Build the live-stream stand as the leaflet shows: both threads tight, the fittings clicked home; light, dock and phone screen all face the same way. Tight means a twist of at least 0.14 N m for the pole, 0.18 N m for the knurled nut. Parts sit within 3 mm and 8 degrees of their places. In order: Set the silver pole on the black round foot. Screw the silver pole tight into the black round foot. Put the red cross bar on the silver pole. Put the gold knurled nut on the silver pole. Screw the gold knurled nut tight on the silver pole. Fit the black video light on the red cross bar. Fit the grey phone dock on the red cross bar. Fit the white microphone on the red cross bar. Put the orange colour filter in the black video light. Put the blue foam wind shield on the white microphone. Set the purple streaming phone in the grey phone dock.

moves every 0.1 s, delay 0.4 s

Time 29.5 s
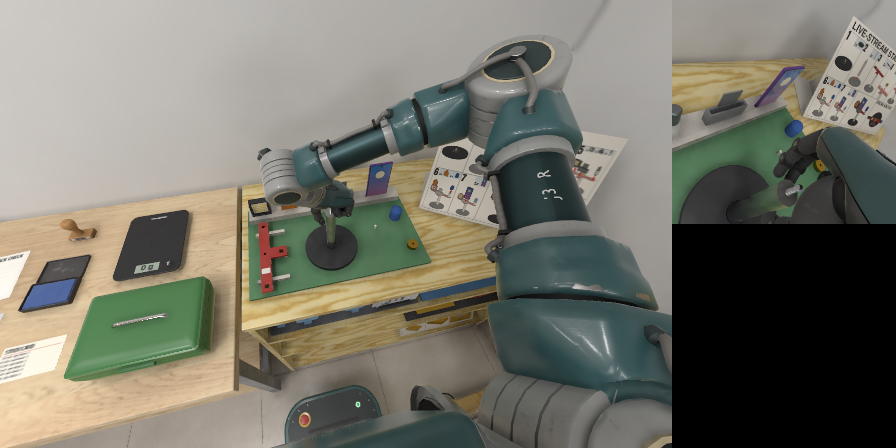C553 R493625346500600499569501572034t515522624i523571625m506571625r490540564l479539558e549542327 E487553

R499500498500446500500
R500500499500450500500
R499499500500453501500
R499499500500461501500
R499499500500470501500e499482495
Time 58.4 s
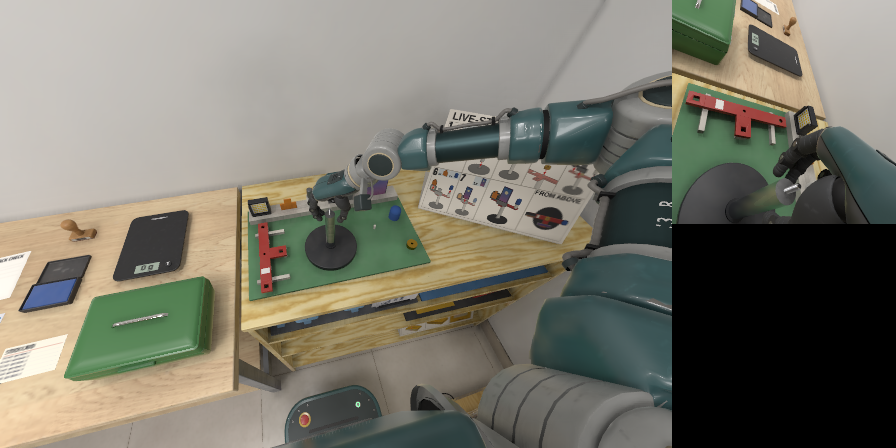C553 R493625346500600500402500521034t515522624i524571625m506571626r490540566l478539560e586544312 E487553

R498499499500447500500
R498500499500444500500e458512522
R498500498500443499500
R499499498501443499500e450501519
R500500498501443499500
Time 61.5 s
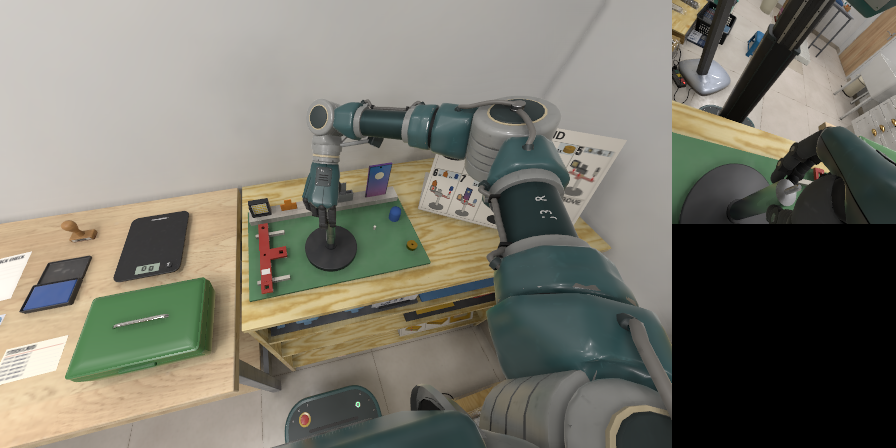C553 R493627346500600500476500403018t514530624i523562625m506563625r490540559l479539553e559558326 E487553

R499499498501548501500e526474482
R499500498501539501500r500501499l500501499e512468489
R499500499501532500500
R499500499501530500500t503512497i499494498m500496498e500472495
R500500498501528500500t503510498i499495499m500497499e498476496
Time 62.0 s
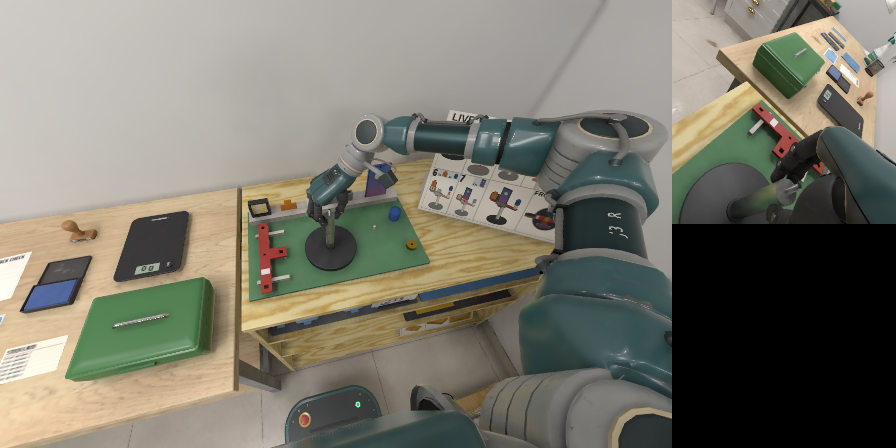C553 R492626346501600500404501470018t514530624i524563625m506563625r490542557l478541551e582557316 E487553

R499500498500527500500e502493497
R499500498500526501500e508510497
R499500498500526501500t503512497i499494498m500496499e507521499
R499501498500530500500t503513496i499493498m500495498e505530501
R499501498500540499500t503513496e498531506
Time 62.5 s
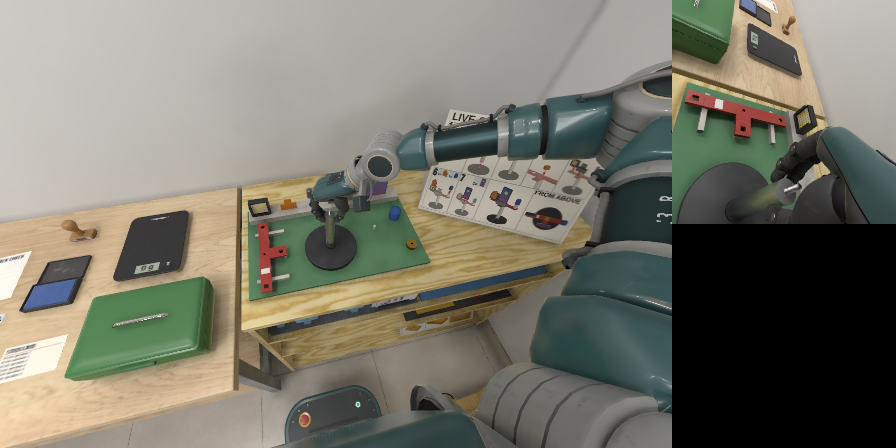C553 R493626346501600500405501531018t514530624i524563625m506563625r490543556l478542550e584541313 E487553

R499500498500548500500
R498500499501553500500m499494498
R498500499501556500500e459507525
R499500499500557500500
R499500499500552499500
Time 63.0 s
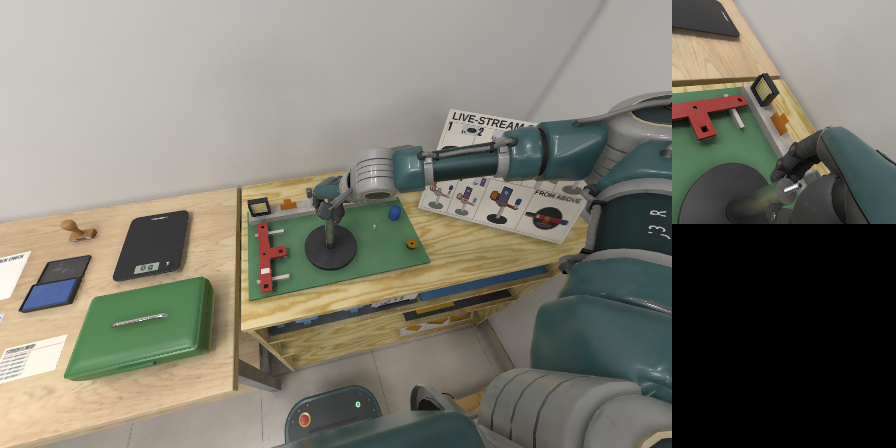C553 R493626346501600499436501576018t514531624i524563626m506564625r490543556l478542550e586551313 E487553

R500500499500532499500t506513497
R500500498500512499500
Rt509513497
hold
Rt505509498i499495499m500496499
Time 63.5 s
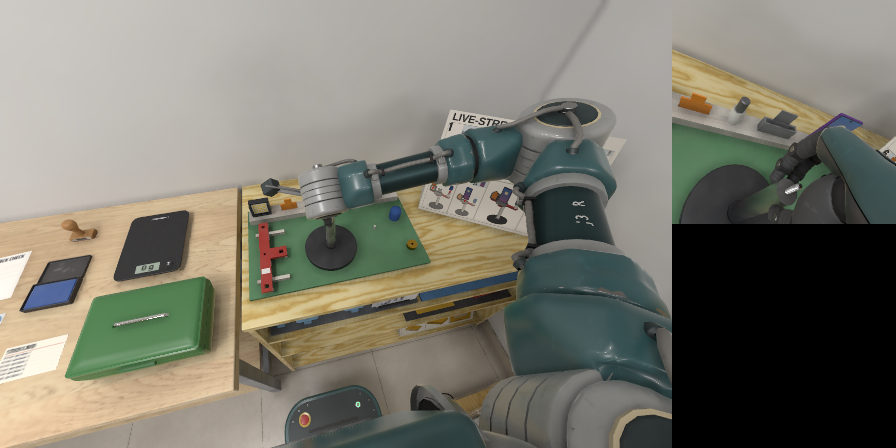C553 R493626346499600500527501596017t511530624i524562625m505563625r490543556l478542550e567557324 E487553

Rt500503500i500499500m500499500
Rt498499500i500501500m500501500
Rt498499500i500501500m500501500
Rt499498500i500502500m500502500
Rt500498500i500502500m500503500
Rt500494500i499508500m500506500r500499502l500499501
R499499499t501495500r500499504l500499503
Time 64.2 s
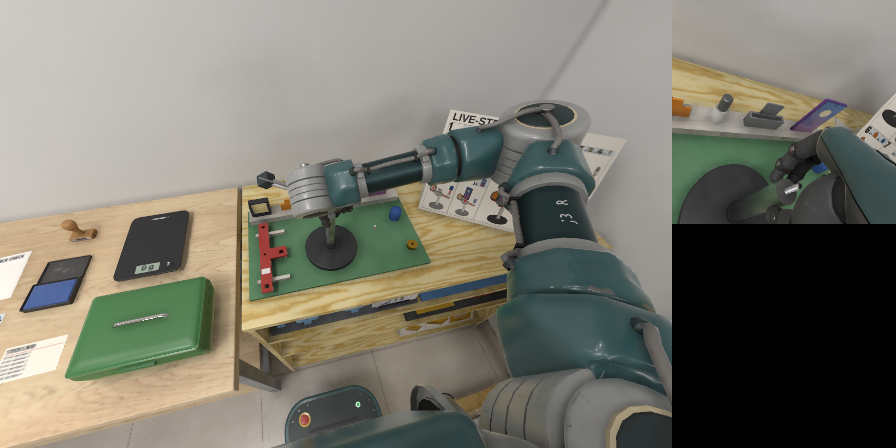C553 R493626346500600500537500593020t513529625i525563626m505564625r490543556l478542550e564558325 E487553

Rt502496500i499505500m501503500l501498506
Rr500499506l501499504
Rl501498503
Rr499500503l501499503
R499500499500495500500r500500502e504497499
R499500499500475500500m500501500r500500502l500500502e522492491
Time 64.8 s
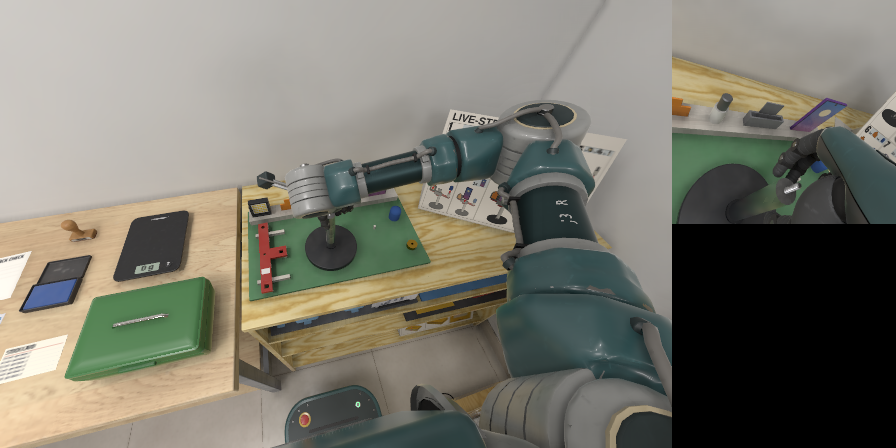C553 R493626346500600499537501593033t513523625i524571626m506571625r490542559l478541554e564558325 E487553

R500500499500455500500
R501499498500446499500r500500501l500500501e549494476
R500497498500445500500e544490475
R499499498500448500500
R499500499500452500500e523484483
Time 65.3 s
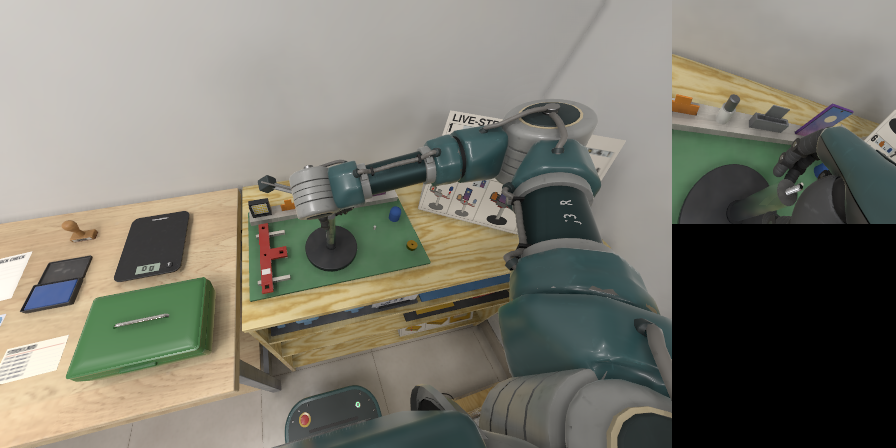C553 R493626346500600499523501597034t514522625i524572626m506571625r490541565l479539558e568556323 E487553

R499500499500458501500
R499498500500465501500
R499499499500469501500
R499499500500471501500
R499499500500470500500e503514500
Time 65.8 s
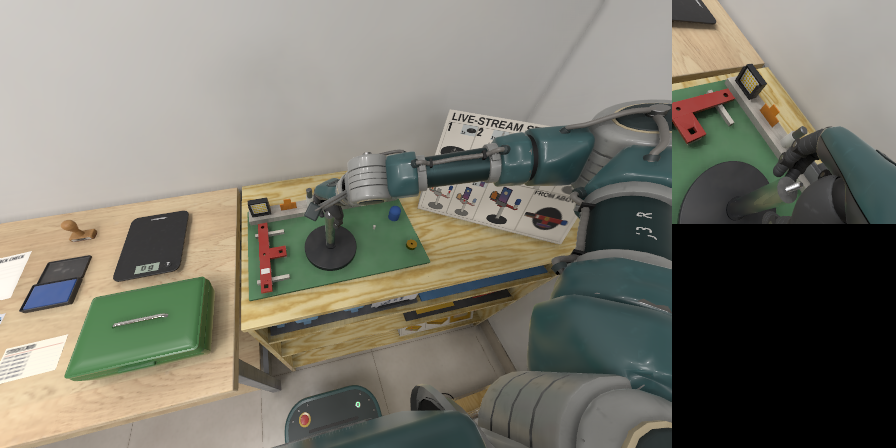C553 R493627346502600499434502575034t514522625i524572626m506572625r490541566l479539559e585551313 E487553

R499500499500469500500e502529502
R499500498500468500500e500535503
R499499498500464500500
R499500498500455500500e480534513
R498499499500447500500
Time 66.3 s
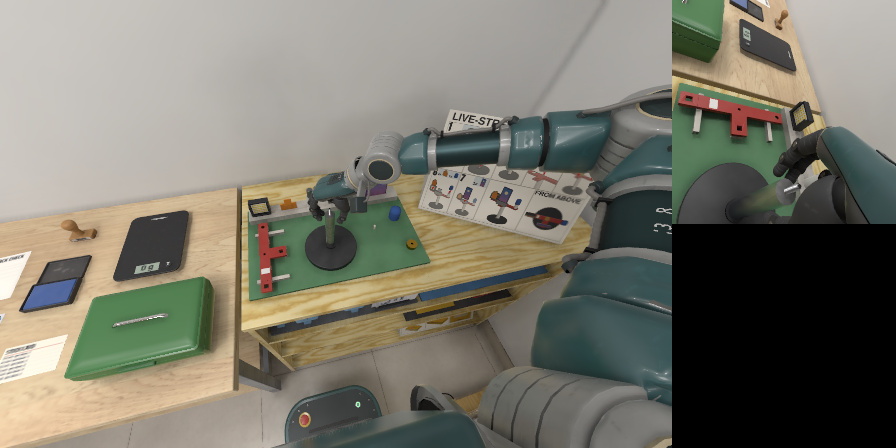C553 R493626346501600500403501526034t514522625i524572626m506572625r490541566l479539559e587549312 E487553

R499501498500444500500
R498499499500443499500e455504522
R499500498500443499500e450498522
R499499499500452499500e458493516
R500499499500473499500
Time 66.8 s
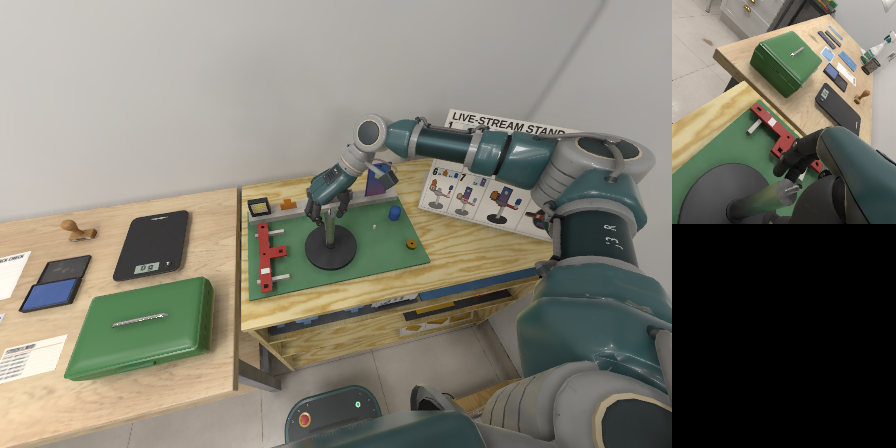C553 R493626346500600500411500454034t514522625i524572626m506572625r490541566l479539559e580565317 E487553

hold
hold
R500500499501500499500
Rt501505500i500494500m500495500
Rt501506500i500493500m500490500
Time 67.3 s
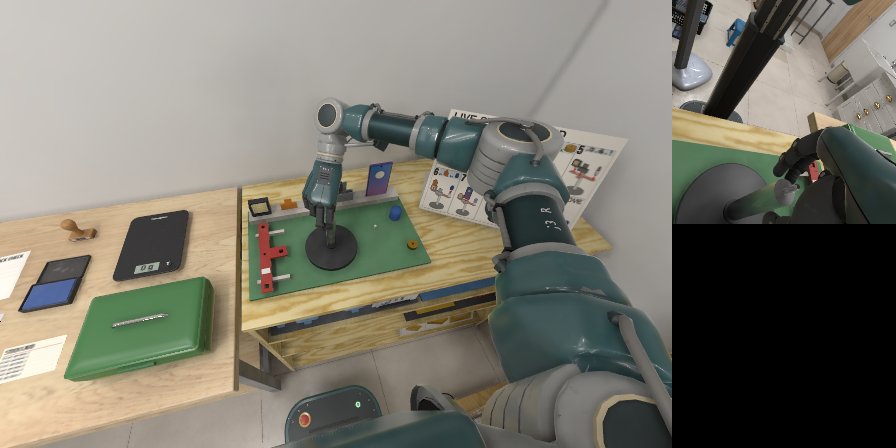C553 R493626346498600499477498403034t514522625i524572626m506572625r490541566l479539559e561565325 E487553

Ri500493500m500495500
Rt500505500i500494500m500494500
Rt500505500
Rt500505499i500496499m500497499
Rt502521493i498489496m499491495r500500498l500501498
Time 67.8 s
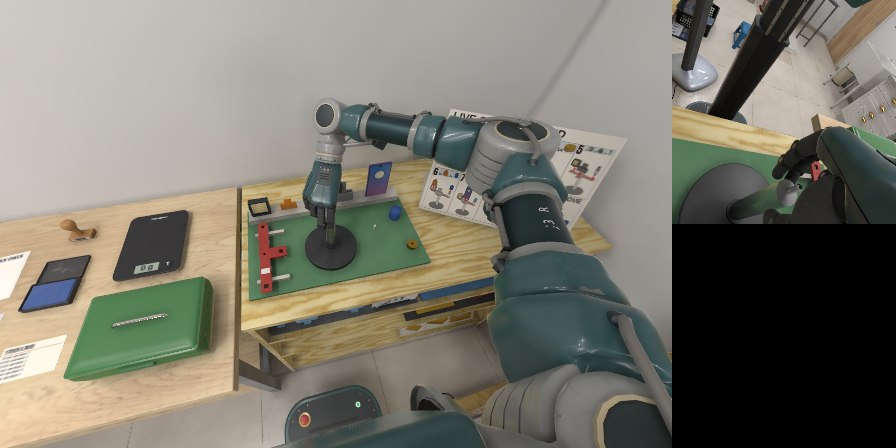C553 R493626346499600500478499403026t515526625i524567626m506567626r490541566l479539559e560565326 E487553

Rt503532486i497484493m499485492r500500497l501500497
Rt503527489i498487495m499487494l501500497
Rt503527490i498485495m500486495r500500497l501501498
Rm500486494r500500497l501500498
Rt503526490i497486495m499487494l500500498
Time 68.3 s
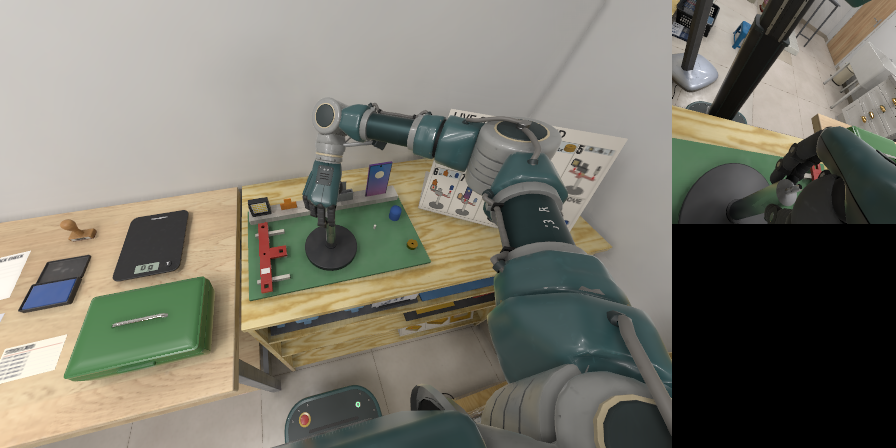C553 R493626346499600500478499403017t515530624i524562626m506562625r490541565l479539558e560564326 E487553

Rt502523492i497488496m499489495r500500497l500500498
Rt501519494i498490497m499491497l500500498
Rt501517495i499491497m500492497r500501497l500501498
R499499499500503500500t501515495i499492497l500501498
R499499499500510500500t501514496i498492498m500493497
R500499499500516500500r499501499l500501499
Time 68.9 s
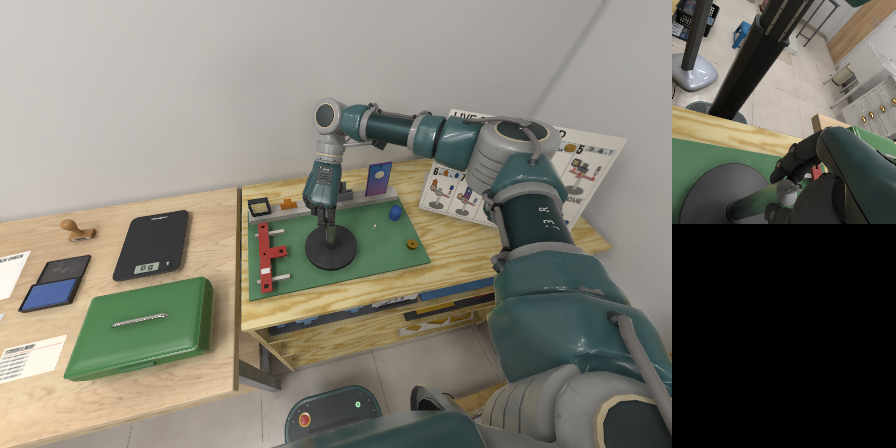C553 R493626346499600500478499403017t515530624i524561626m506562625r490541560l479540554e560565326 E487553

R500499499501519500500t502517495i498491497m500491497r499501499
R499499499501519500500e516499494
R499499499500519500500t505516495i498492497r500501499
R499499499500517500500t507515496i498493498m499491496
hold
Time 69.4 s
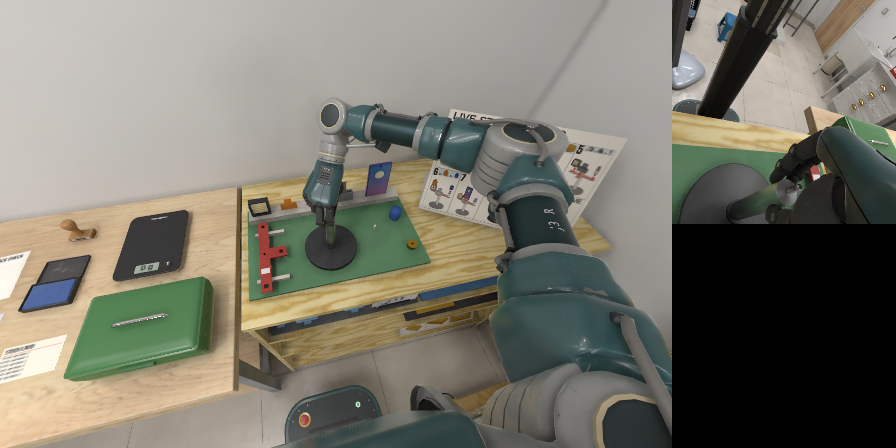C553 R493626346499600499465499406017t514530624i524561626m506563626r490542557l479541551e563565325 E487553

Rt509515496
Rt509514496
R499499499500501500500
hold
Rt509516496i498492497
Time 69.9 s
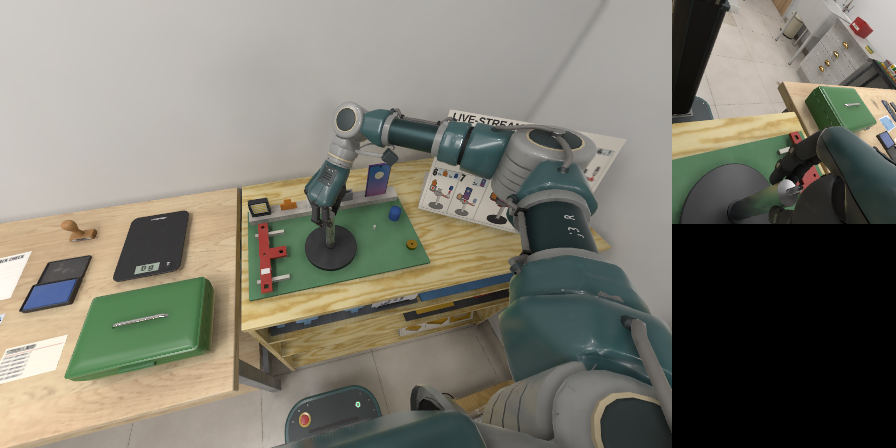C553 R493626346500600500440500420017t511530624i524561626m506563626r490543556l478541551e569565322 E487553

hold
hold
R500499499
hold
Rt510516495i498491497
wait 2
R500499499501508500500
R500499499501516500500t504518494i498489496m500490496
R500499498500519500500t504519494m500489496e515498493
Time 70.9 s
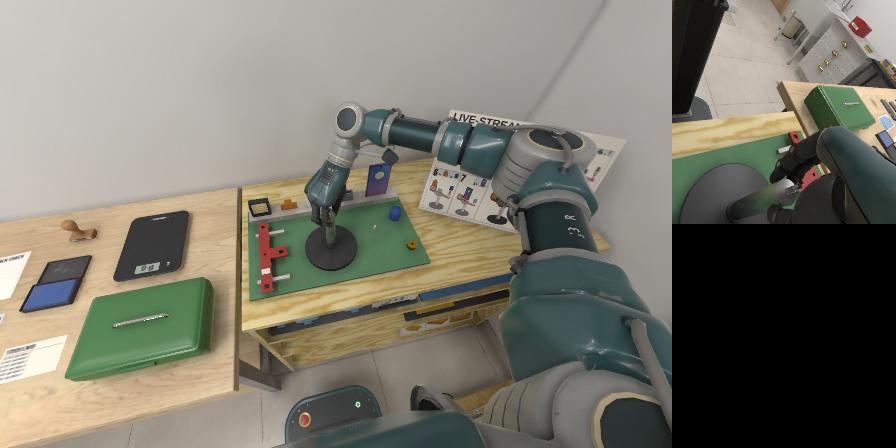C553 R493626346500600500440499420017t514530624i524562626m506563625r490543556l478541551e570566322 E487553

R499499499500518500500t501520493i497488496m500487494
R499499499500512500500t502521493m499486494
R499499500t500519493i498490496
Ri498491497
Rt500517494i498492497m500487494
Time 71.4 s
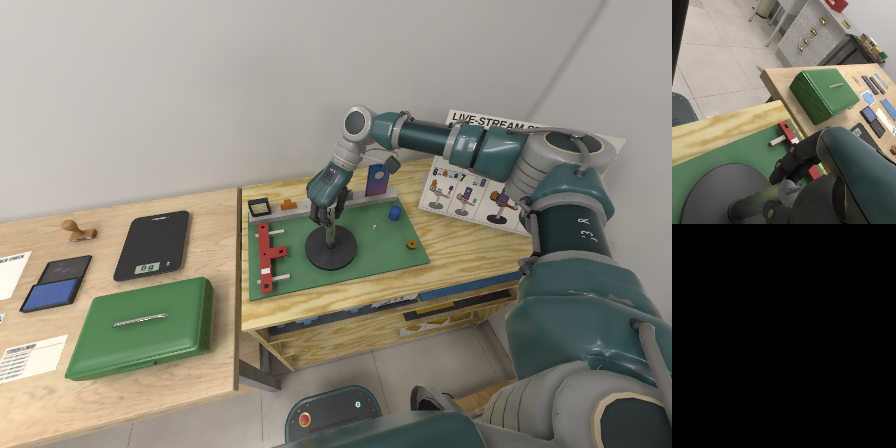C553 R493626346500600500425500434015t519531624i524560625m506564626r490543556l478541551e574565320 E487553

Rt499513496i499494498m500490496
Rt500504499i500498499m500496499
Rt500499500i501500500m499500500
Rt500499500i500501500m500501500
Rt500498500i499501500m500501500
Rt499498500i499502500m500502500
Rt499494500i499507499m500505499r500499501l500499501
Rt497493500i499510499m500506499r500497503l501498503
Rt497495500i499509499m501504499r500498506l500498505
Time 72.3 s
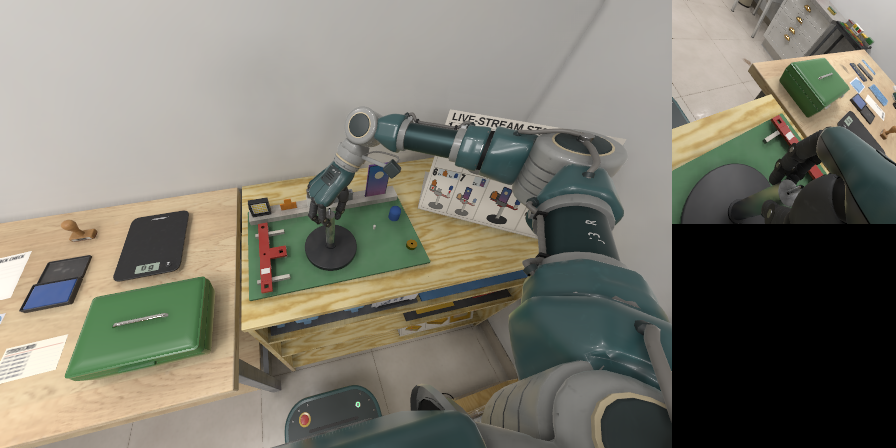C553 R493626346500600500420500440018t520530624i525561625m505565626r490543556l478541551e576565319 E487553

Rt497497500i500504500r500500505
Ri500500501r500500503l500500502
Rr500500502l501500502
Rr500500502
Rr500500502
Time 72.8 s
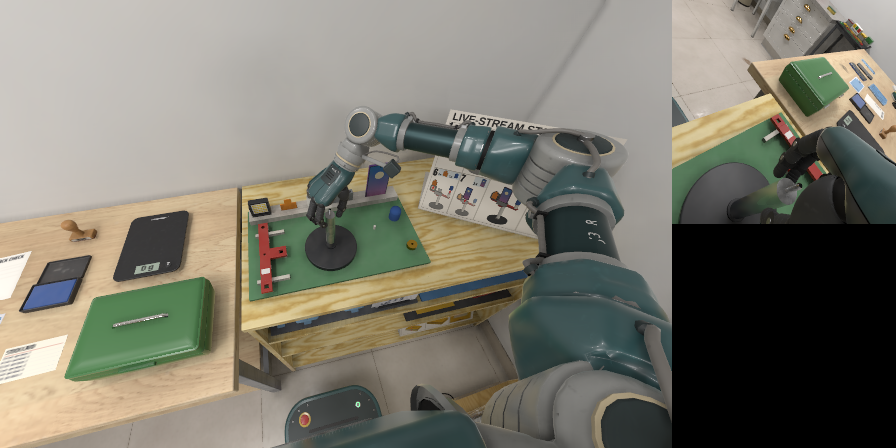C553 R493626346500600500420500440033t517523624i523572625m506571625r490540559l479539554e576565319 E487553

Rr500500502l500500502
Rr500500502
Rl500500502
R499499498500497500500
R499499499500481500500
R499500499500463500500e467501516
R498500500500454500500
R498499500500455499500
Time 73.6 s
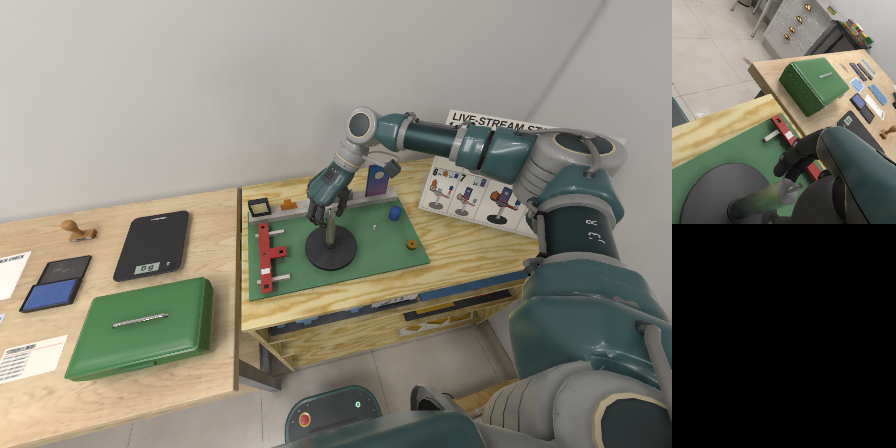C553 R493626346500600500420500440034t516522624i523572626m506572625r490541566l479539559e576565319 E487553

R499499498500471499500
hold
R501499498500498500500
R500499499
hold
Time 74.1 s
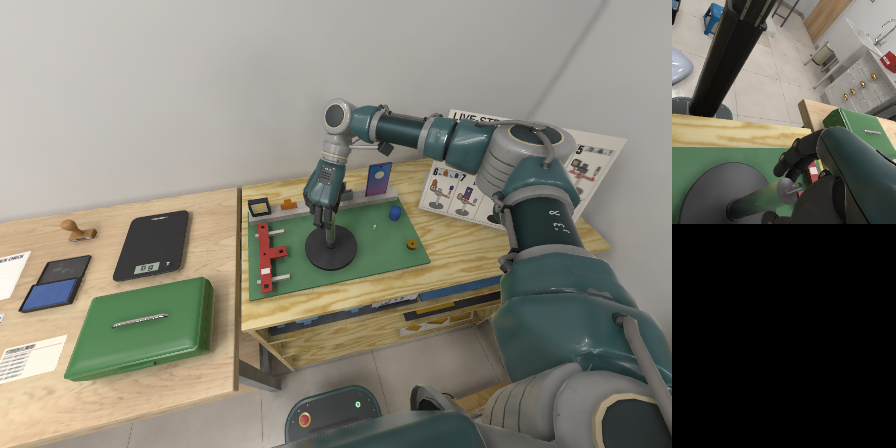C553 R493626346499600500468500405034t516522624i523572626m506572625r490541566l479539560e562565325 E487553

Rt499502500i500497500m500498500
Rt499508500i500491500m500492500
Rt500503500i500498500m500499500
Rt502517496i499491498m499492498r500500498l500500498
Rt500502500i500495500m500497500r500499500l501500500
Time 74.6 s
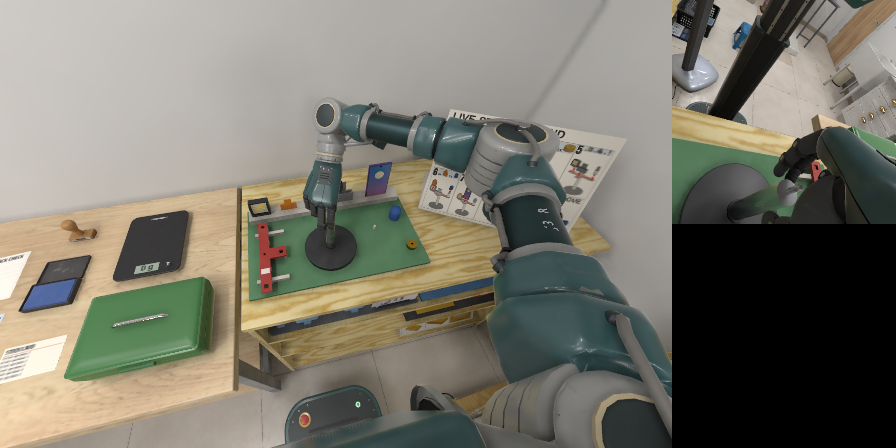C553 R493626346499600499478499402034t516522624i523572626m506572625r490541566l479539560e560565326 E487553

Rt500497501m500496501r500500501
Rt500508498i500496499m500497499r500500501
Rt503527490i498489495m499490495r500500498l500500498
Rt505540480i497482492m499484491r500500497
Rt505539480i497481492r500500497l501500497
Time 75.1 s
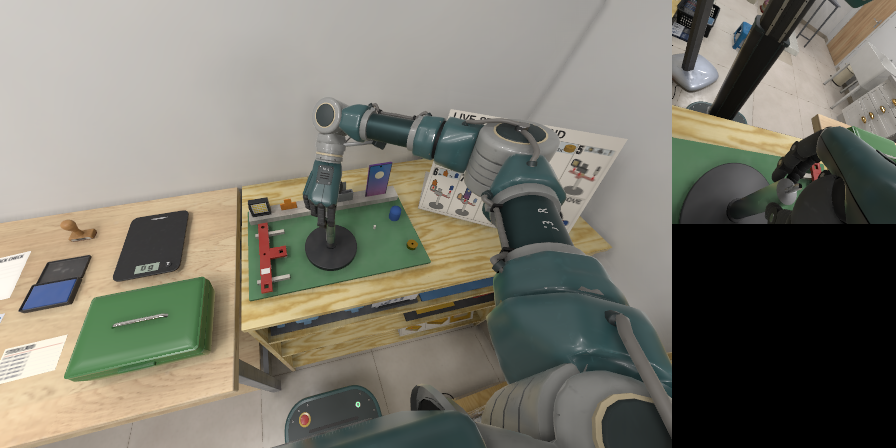C553 R493626346499600499478499402019t515530624i523564625m506565625r490540565l479539559e560565325 E487553

R498499498t505539480i497479491m500482491r500500497l501500497
Rm500481491r500500497
Rt505538481i497479492m500482492r500500497l500500498
Rt504536482i498480492m499483492r500500497l500500498
Rt503534484i498482493m499484493l500500498
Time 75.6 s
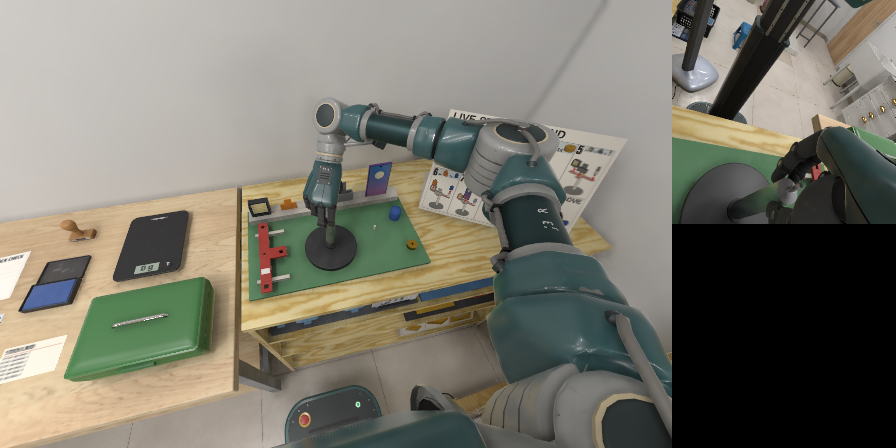C553 R493626346499600499478499403016t516532623i523563625m505564624r490540563l479539557e560565325 E487553

R498500498500501500500t503530487i498484494m499486494r500501497l500501498
R498500498500508500500t502528488i497486495m500487494e506497498
R499500498500515500500t502527489i497487495m500488495l500501499
R499499498500518500500t503526490i497487496r499501499l500501499
R498499498501519500500t504525490i497488496m499488495
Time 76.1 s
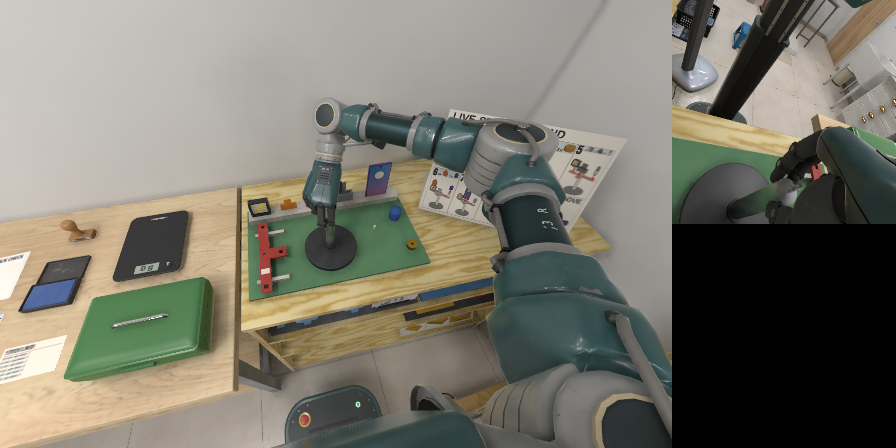C553 R493626346499600499478499403016t516532623i525562625m506563624r491540559l479539554e559565325 E487553

R498500498501520500500t506525490r499501499l500501499
R498500499500519500500t508524491i498490496r500502499
R497499499500512500500t509524491
Rt510524491
Rt511525491
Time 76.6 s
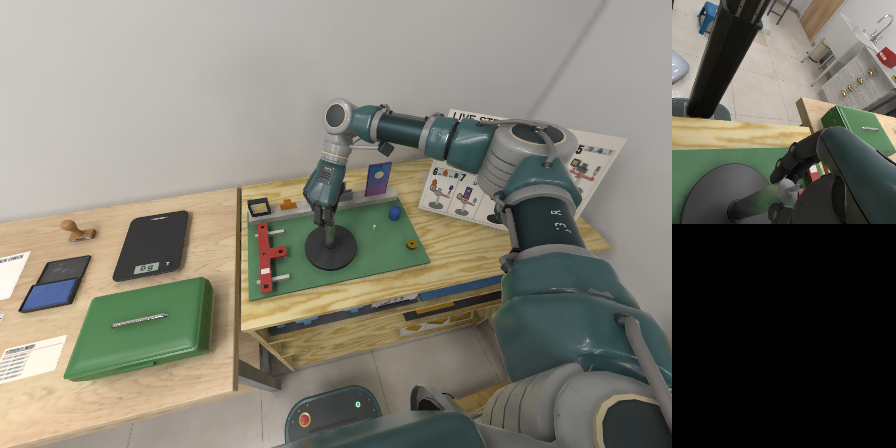C553 R493626346500600500455500411016t512531623i524561625m506564625r490541557l479541552e565565324 E487553

hold
R498499498500502501500t511526490i496489496
R498499498500509501500
R498499498500514500500e513497494
R498499498501511500500t512526490
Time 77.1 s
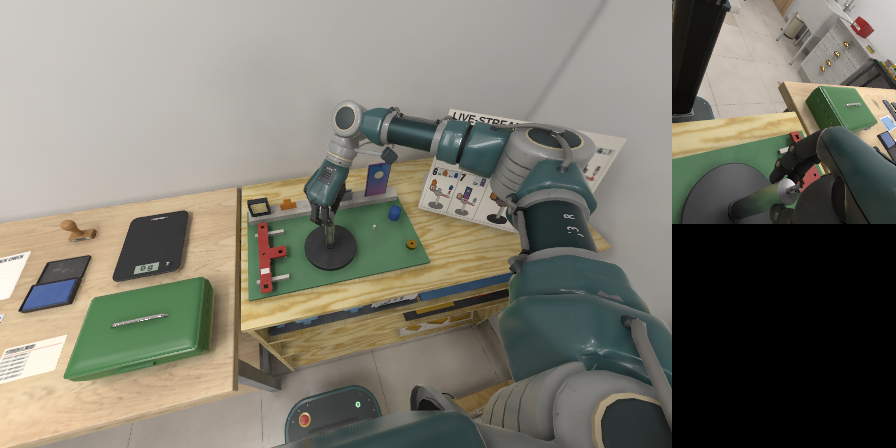C553 R493626346500600500441500419016t511532623i525561625m506564625r490543556l478542551e569565322 E487553

hold
Rt513527489
hold
Rt511521493i498491497m500491496
Rt504507498i499497499m500497499
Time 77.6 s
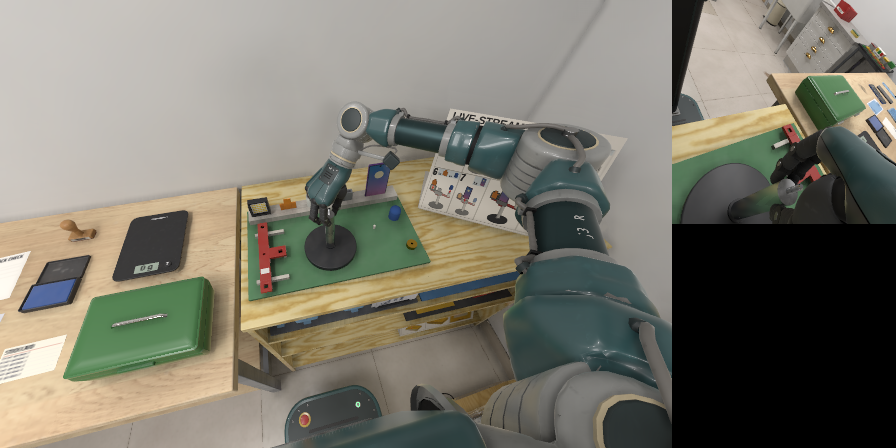C553 R493625346500600500431500428016t511532623i524561625m506564625r490543556l478542551e572564321 E487553

Rt500499500i500501500m500501500
Rt500499500i500501500
R499500499500501500500t500499500i500502500m500502500
Rt500499500i500502500m500503500
Rt500495500i500506500m500506500r500499501l500499501
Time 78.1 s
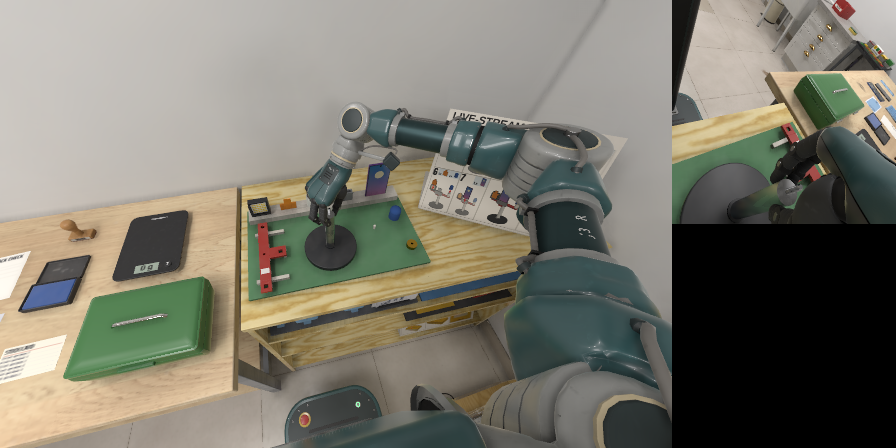C553 R493625346500600500430500428018t512530624i524562625m506564625r490543556l478542551e572564321 E487553

Rt502493500i500506500r500499502l501498503
Rt503495500i500505500r500498506l501498505
Rr500499504
Rr500497504
R499499499m501501501r500498503l500500502
Rr500499503
